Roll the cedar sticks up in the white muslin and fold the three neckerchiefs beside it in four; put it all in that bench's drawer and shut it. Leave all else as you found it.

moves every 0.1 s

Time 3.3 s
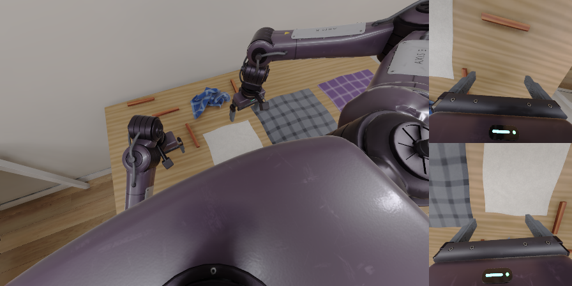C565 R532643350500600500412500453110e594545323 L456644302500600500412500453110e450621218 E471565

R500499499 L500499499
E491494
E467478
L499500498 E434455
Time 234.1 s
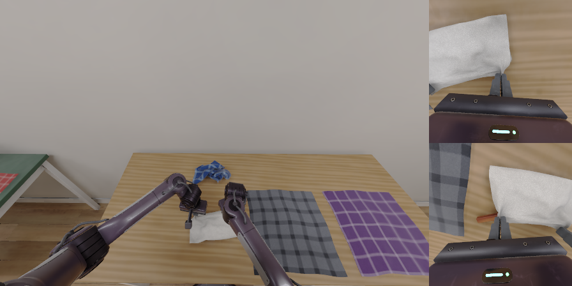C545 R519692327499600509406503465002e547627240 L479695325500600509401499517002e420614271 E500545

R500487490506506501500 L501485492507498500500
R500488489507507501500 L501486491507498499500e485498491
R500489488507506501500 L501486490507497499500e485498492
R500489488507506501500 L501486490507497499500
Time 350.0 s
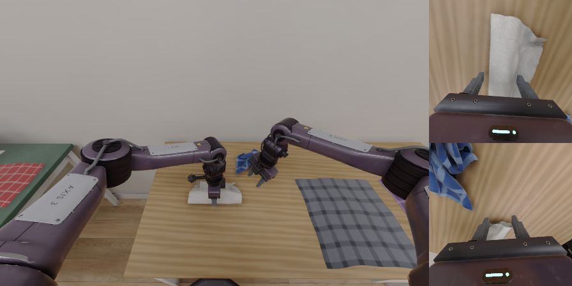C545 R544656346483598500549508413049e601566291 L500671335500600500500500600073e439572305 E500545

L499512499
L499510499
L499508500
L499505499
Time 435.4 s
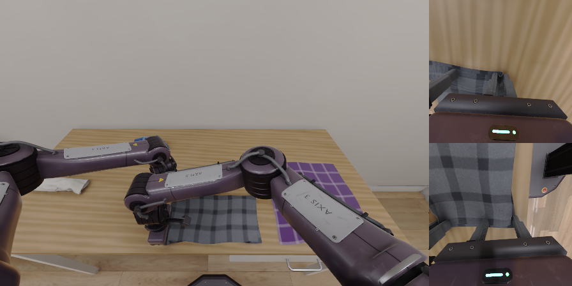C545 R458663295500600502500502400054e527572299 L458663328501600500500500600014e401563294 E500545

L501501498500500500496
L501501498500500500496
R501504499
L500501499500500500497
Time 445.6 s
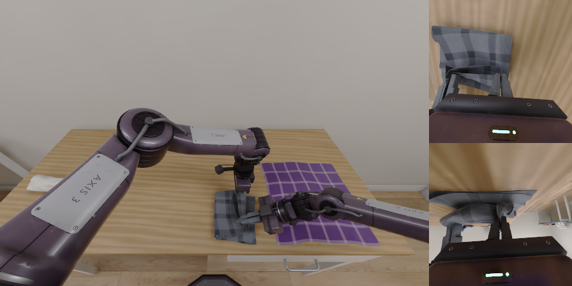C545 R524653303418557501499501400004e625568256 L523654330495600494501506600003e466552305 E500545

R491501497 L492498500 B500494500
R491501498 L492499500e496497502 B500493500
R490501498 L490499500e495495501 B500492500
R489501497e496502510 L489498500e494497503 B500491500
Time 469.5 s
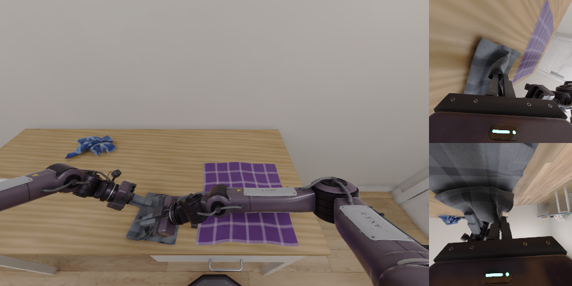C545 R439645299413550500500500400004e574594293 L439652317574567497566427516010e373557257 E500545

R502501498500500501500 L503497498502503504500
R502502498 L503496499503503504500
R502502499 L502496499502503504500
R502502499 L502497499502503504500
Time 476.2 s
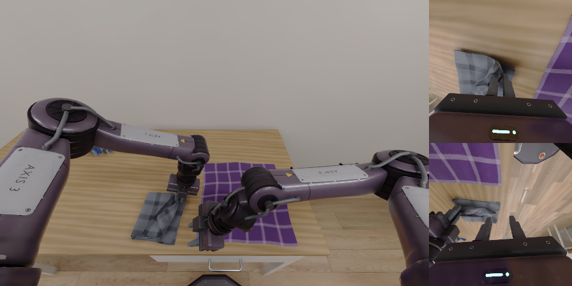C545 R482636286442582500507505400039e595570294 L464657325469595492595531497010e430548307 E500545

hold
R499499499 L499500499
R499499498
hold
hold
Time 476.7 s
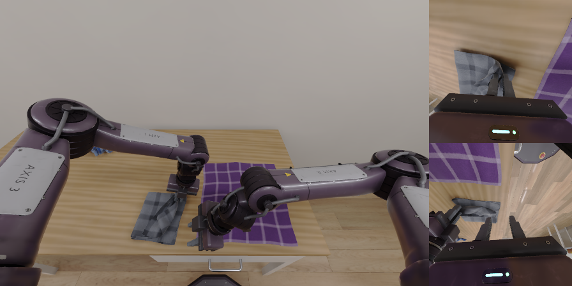C545 R481636286442582500507505400039e595570294 L464658325469595492595531497010e430548307 E500545

R494502501500501499500 L500499499498500500500
R487505503500501498500 L500499500497500499500
R477508507500501497500 L499499500495500497500
R469511510499502496497 L498499500493499496500
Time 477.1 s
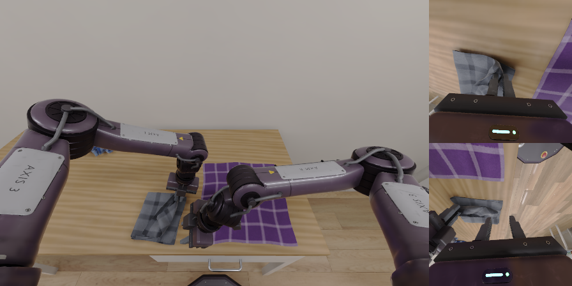C545 R474639289445584500506504400039e587572298 L463657325472595486596528496010e430549307 E500545

R464513511498503496500 L498499500492499495500
R463514511499503495500e454503514 L499499499491499495500
R463513511499502495500 L500498499491499495500
R463513511499502495500 L501498499492499495500
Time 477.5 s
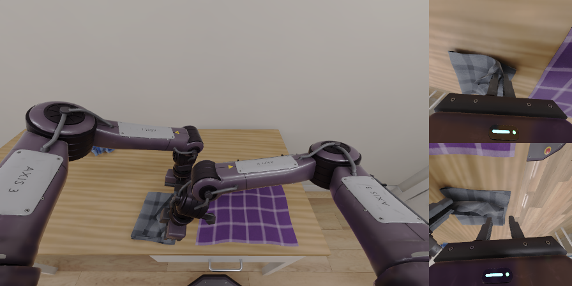C545 R458645295452588500502501400036e567573304 L463657325479594473598520494010e429550307 E500545

R465513510499502496500 L500499499493499496500e505502501
R468514509500502496500 L500499499495499498500
R471514507500501495500 L501498499498500499500e507497501
R474515505500501495497 L501499499499500499500e507494501
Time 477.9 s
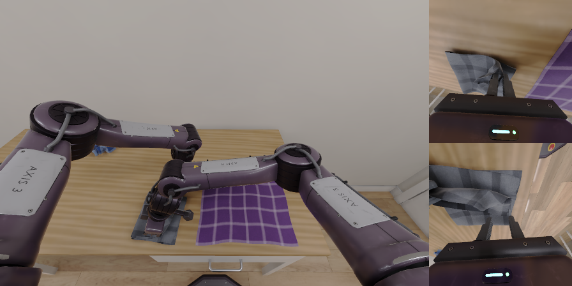C545 R445651298458591499500499400036e547575304 L463657325482593467598517494010e430550307 E500545

R477515505501500496497
R480515504501500497500
R489513502
R499511500500500499500
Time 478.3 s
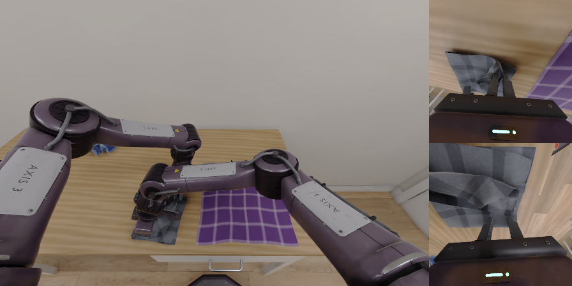C545 R436658300462593500500500400033e535576301 L464657325483593466599516494010e431548307 E500545

R505509499
R507507499
R511504498
R514501498
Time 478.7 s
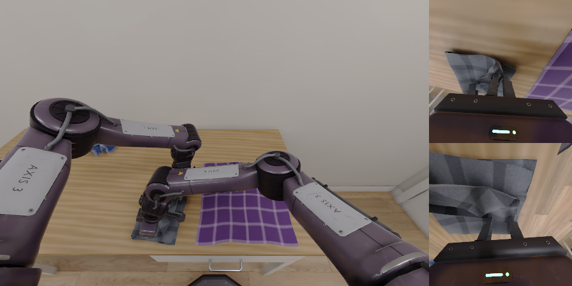C545 R440661300463593500500500400033e537578300 L464657325483593466599516494010e431548307 E500545

R515500497
R516500497e514498504
R516500497e514497504
R516499498
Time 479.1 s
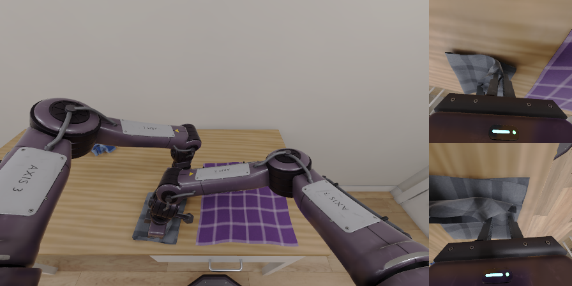C545 R446661299463593500500500400033e543577302 L463657325483593466599516494010e431548307 E500545

R516499498
R516499498
R515500497
R515500496
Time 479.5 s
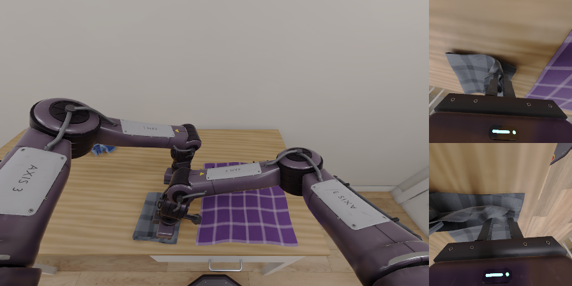C545 R453661298463593500500500400033e550578303 L463657325483593466599516494010e431548307 E500545

R516499496
R516499497
R515499497
R515497497
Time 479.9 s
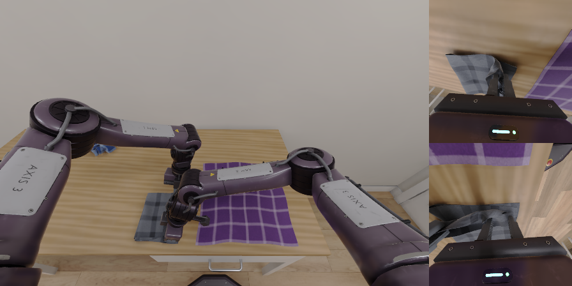C545 R459661297463593500500500400033e556578303 L463657325483593466599516494010e431548307 E500545

R514493497
R513489496
R512486495e511492502
R514485495e514490502
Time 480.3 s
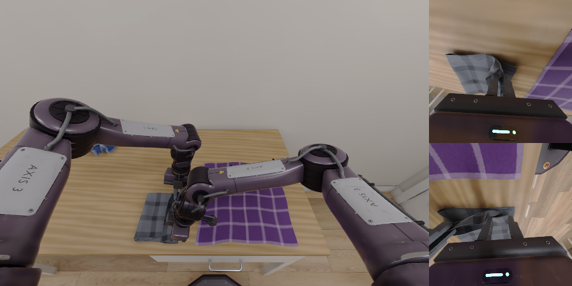C545 R465656296463593500500500400033e562575304 L463657325483593466599516494010e431548307 E500545

R520483494500500501500e523489501
R526481492500500502500
R529480491500500503500
R529480491500500503500
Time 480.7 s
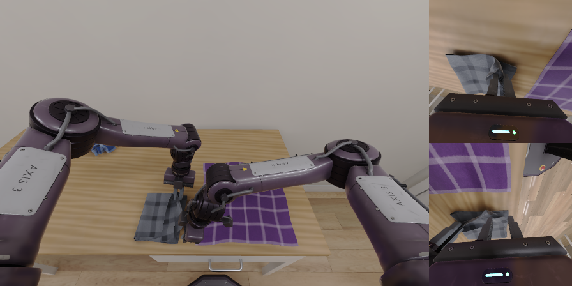C545 R476648293459591500500500400033e575571303 L463657325483593466599516494010e431548307 E500545

R522485493500500502500
R514490495500500501500
R506495497
hold
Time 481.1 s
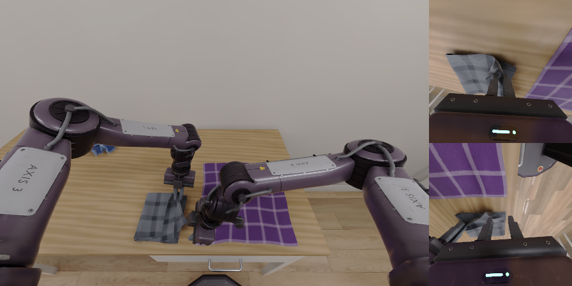C545 R482644291458591500500500400033e583569301 L463657325483593466599516494010e431548307 E500545

hold
hold
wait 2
L500499498
hold
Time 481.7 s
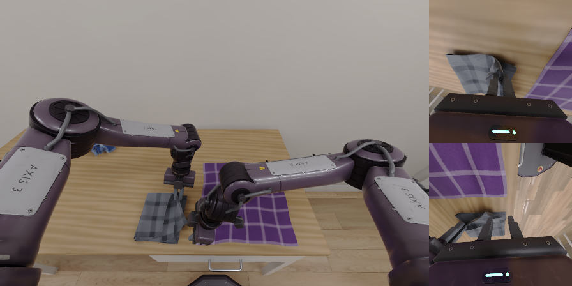C545 R481644291458591500500500400033e583569301 L463657325483593466599516494010e431548307 E500545

hold
L501499499501501502500
L501499499502501504500
L502499499503501505500
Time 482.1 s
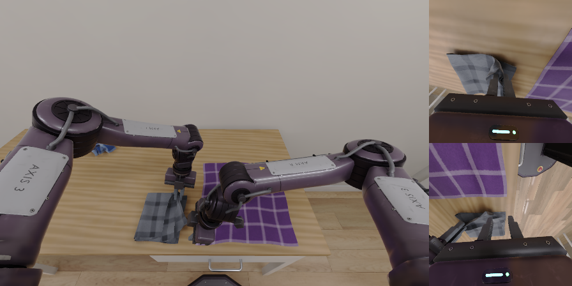C545 R481644291458591500500500400033e583569301 L464656325480593468598519493010e432548307 E500545

L502500499503502506500
L501500500503502507500
L501500500504502507500
L502500499504502507500
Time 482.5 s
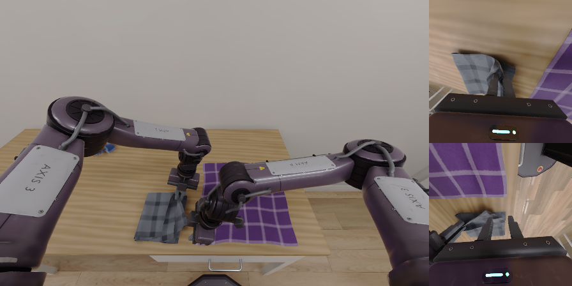C545 R481644291458591500500500400033e583569301 L464657326470592473595529492010e438548308 E500545

L501499499503502507500
L501499499503502507500
L501500499504502506500e518498500
L501500499503502505500
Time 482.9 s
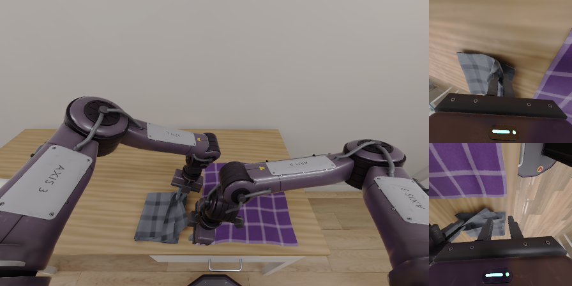C545 R481644291458591500500500400033e583569301 L465657326460589479592539491010e445548308 E500545

L501499500502501504500e517498499
L500499499501500503500
L500499499501500502504
L500499499
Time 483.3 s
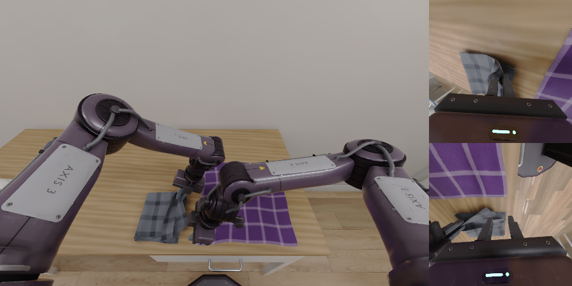C545 R481644291458591500500500400033e583569301 L465657326455588481590544491009e449547308 E500545

L500499499500501501512
L501498499
L501499499500500501512
L500499499500500501500
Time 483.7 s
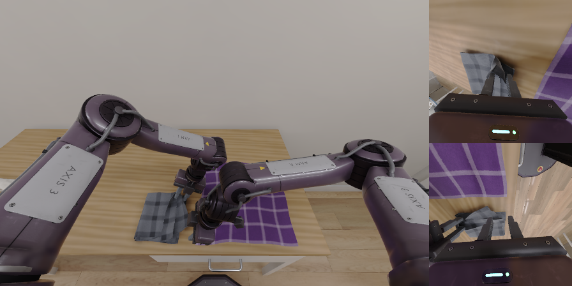C545 R481644291458591500500500400033e583569301 L465657326454587482589545490026e451547308 E500545

hold
L500499499500500501500
L500498499
L503496499
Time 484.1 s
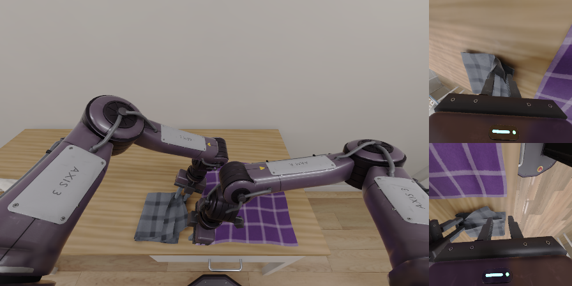C545 R481644291458591500500500400033e583569301 L465656326453586482588546490026e452548308 E500545

L506493500e510493498
L509490500e515489497
L510488500
L512487503501500498500
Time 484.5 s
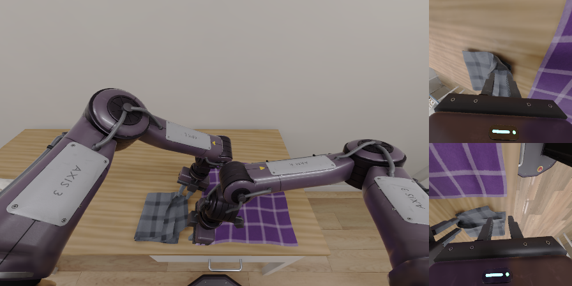C545 R481644291458591500500500400033e583569301 L469653326453586482588546490026e456544307 E500545

L512486505501500497503
L509484509502499494500
L507484513503498490504
L505484515504498489500
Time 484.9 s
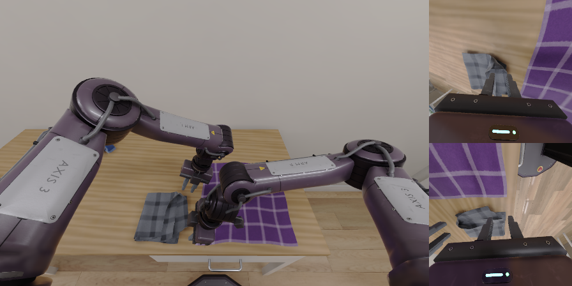C545 R481644291458591500500500400033e583569301 L474646331461591484592538493026e452538306 E500545

L504485515504498489506
L505485515504498489500
L505485514504499489500
L503489511503499492500
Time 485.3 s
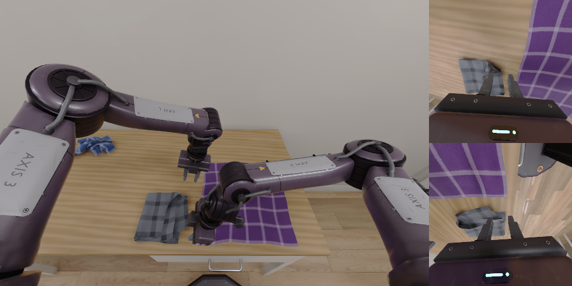C545 R481644291458591500500500400033e583569301 L476640337476596488597524497032e442533306 E500545

L502493506501499495500
L501496502
L500498500501500499500
hold
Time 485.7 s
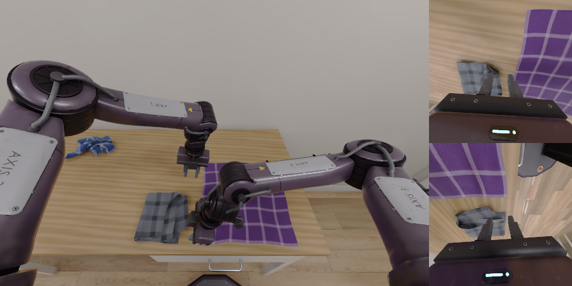C545 R481644291458591500500500400033e583569301 L477638340482598490598518498032e439532305 E500545

L500499498500500500500
hold
R500500500 L500500500
R497504502 L501500504501500498500
